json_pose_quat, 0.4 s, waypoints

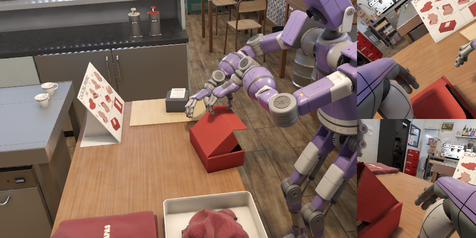R 512 -264 912, 25 50 -83, 92 15 37, 78, tips 15 1 124, 21 94 126, 4 93 125, -12 94 122. L 459 -128 1010, 9 0 -100, -100 3 -9, 65, tips 15 -7 124, 21 -87 125, 4 -86 126, -12 -87 122. Base. Camera 930 1112 1764, -19 -84 -52, -96 26 -6
{"right": {"position": [0.512, -0.264, 0.912], "rotation": [0.058, -0.584, -0.757, -0.288], "gripper": 0.078, "thumb": [0.015, 0.001, 0.124], "index": [0.021, 0.094, 0.126], "middle": [0.004, 0.093, 0.125], "ring": [-0.012, 0.094, 0.122]}, "left": {"position": [0.459, -0.128, 1.010], "rotation": [0.031, -0.696, 0.716, -0.032], "gripper": 0.065, "thumb": [0.015, -0.007, 0.124], "index": [0.021, -0.087, 0.125], "middle": [0.004, -0.086, 0.126], "ring": [-0.012, -0.087, 0.122]}, "base": [0.000, 0.000, 0.000]}

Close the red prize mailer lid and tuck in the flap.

{"right": {"position": [0.544, -0.255, 0.909], "rotation": [0.052, -0.507, -0.842, -0.179], "gripper": 0.090, "thumb": [0.015, -0.006, 0.124], "index": [0.021, 0.100, 0.126], "middle": [0.004, 0.100, 0.125], "ring": [-0.012, 0.100, 0.122]}, "left": {"position": [0.459, -0.128, 1.009], "rotation": [0.031, -0.696, 0.716, -0.033], "gripper": 0.063, "thumb": [0.015, -0.008, 0.124]}}
